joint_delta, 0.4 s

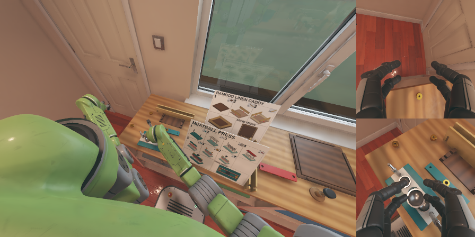R joints -60 7 41 51 155 78 -107, 395 328 900, 31 44 -84, 82 -57 0, 32, tips 18 -24 146, 18 24 147, -18 25 146, -18 -25 147. L joints 59 -6 58 60 153 91 -87, 381 692 981, 30 49 -82, 95 -10 28, 63, tips 18 40 147, 18 -40 146, -18 -40 146, -18 40 146. Torso joints 770. Base. Camera 100 30 1607, 55 21 -81, 37 -93 0

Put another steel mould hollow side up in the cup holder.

R496526450475536419505501t500500500i500501500m500467486r500533486 L500499501501500500500501t500500500i500499500m500500500r500500500 B500500500
